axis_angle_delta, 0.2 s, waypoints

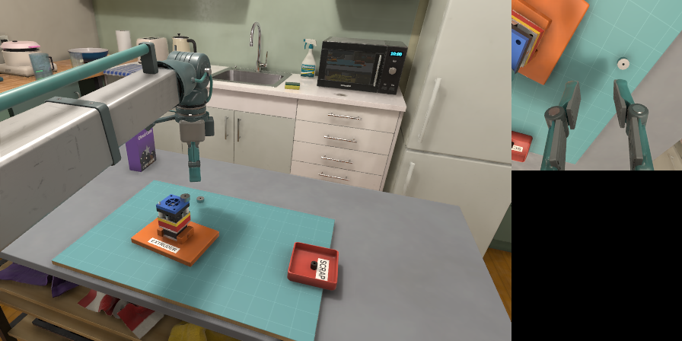R 831 33 922, 0 0 -100, 87 49 -1, 36. Camera 258 -292 1271, 85 26 -47, 31 -95 4

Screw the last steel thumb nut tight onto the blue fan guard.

position: 2.9 0.8 -2.6; rotation: 0.00 0.00 1.00 34.5
